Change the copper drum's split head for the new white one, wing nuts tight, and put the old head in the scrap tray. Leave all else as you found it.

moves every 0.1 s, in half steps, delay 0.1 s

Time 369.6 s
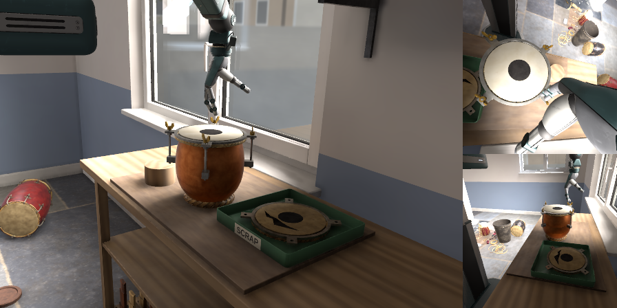C517 R501550550560580508421560490096t515488623i521606624m504606626e458454479

R491520531500394500500
R490522505500476500500
R490516478500566500500
R485508468500612500500
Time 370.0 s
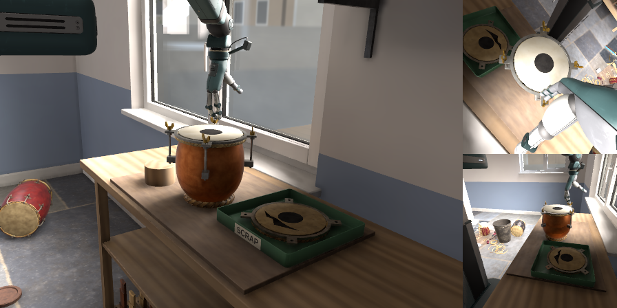C517 R499554557544580540441560446096t515488623i521606624m504606626e457457480

R477502472500622500500
R472502481500622500500m499503499
R474502490500622500500
R475500494500622500500
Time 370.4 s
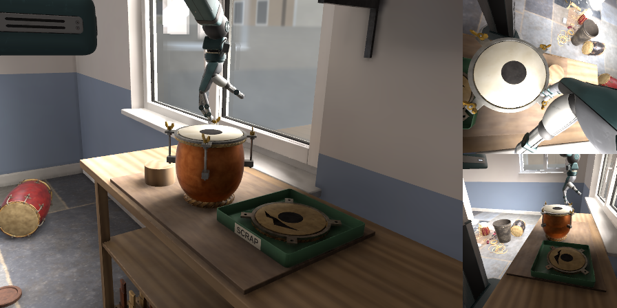C517 R495555549560580494420560508096t515488623i521606624m505604626e456456481

R476500495500624500500m499503499
R475500499500624500500
R476500503501622498500
R479500508501622498500m498502499
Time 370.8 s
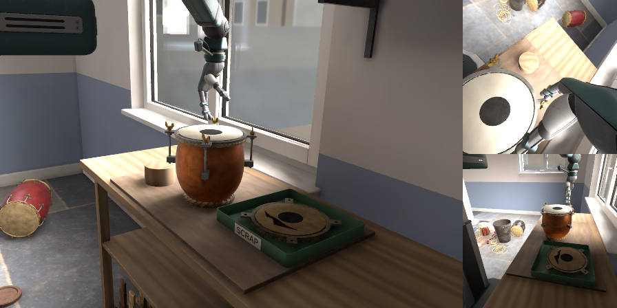C517 R489555546533580449456560566096t515488623i521606624m505606625e456459481

R481500513501622498500
R486500517500622500500
R490500520500622500500m498501500
R494502521501624498500
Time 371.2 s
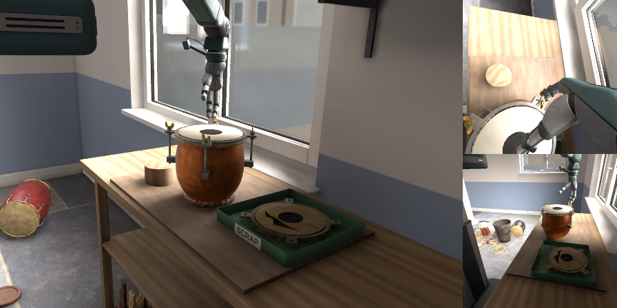C517 R482555549476579444532561573096t515488623i521606624m505608624e457460481

R495502522501624498500m498500501
R502500521500622500500m498499501
R504500520500622500500
R509502517500622500500m498498501
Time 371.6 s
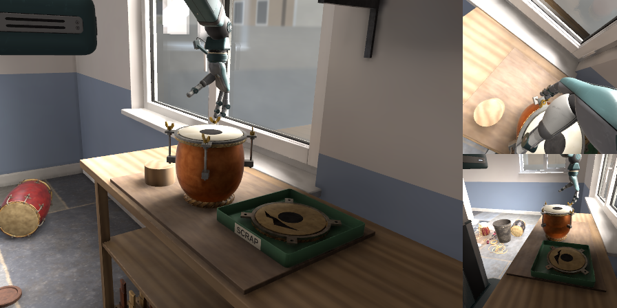C517 R480555555444580477574560530096t515488623i521606624m505609625e457459480

R512502514500622500500
R515500511500624500500m497497501
R517500507500624500500
R518502503499622502500
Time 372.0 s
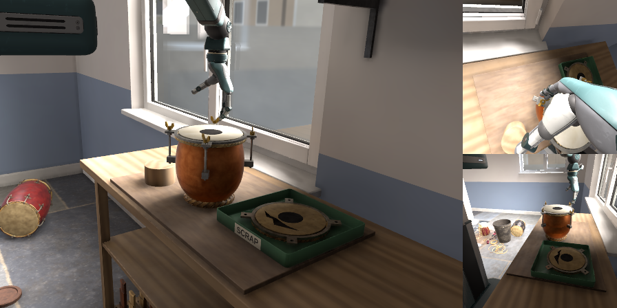C517 R484555561451580535566560455096t515488623i521606624m504608625e457455480

R517502499498622501500m498497500
R516502495498622501500
R514500494500616500500
R507500496500574500500m499498500
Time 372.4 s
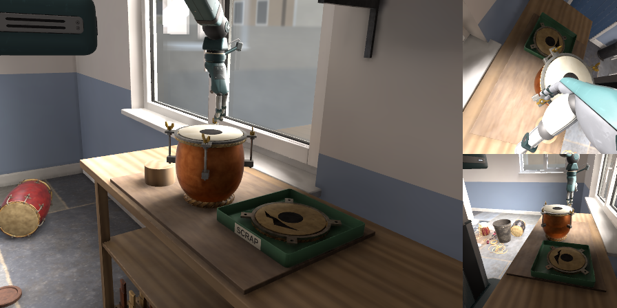C517 R490555562489580559515560422096t515488623i521606624m504606625e456455480

hold
R498500499
R498500499500500500500
hold
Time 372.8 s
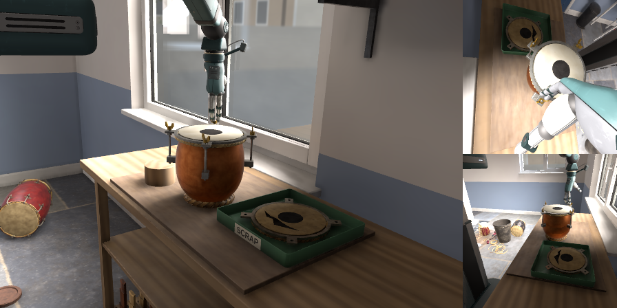C517 R492555561509580560489560421096t515488623i521606624m504606625e456455481

hold
R484492504500452500500m499499500
R470486508500402500500
R464480501500380500500
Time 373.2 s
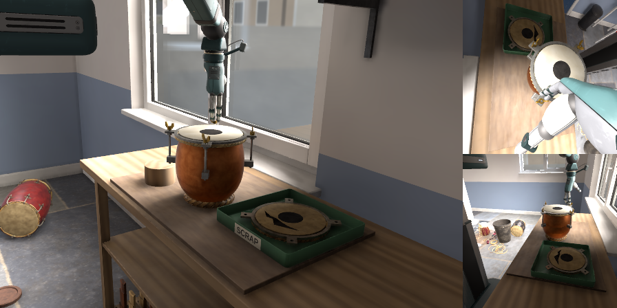C517 R490555561501580560498560420096t515488623i521606624m504606625e456454481

R466482494500378500500
R469486486500378500500m500500501
R473492479500378500500m501501500
R479494475500378500500
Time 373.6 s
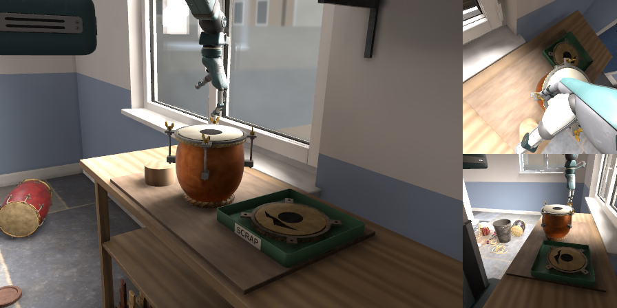C517 R480551559451580534566560455096t515488623i521606624m503605626e455448480

R485498468500378500500
R492500464500378500500
R499500464500378500500
R507498464500378500500
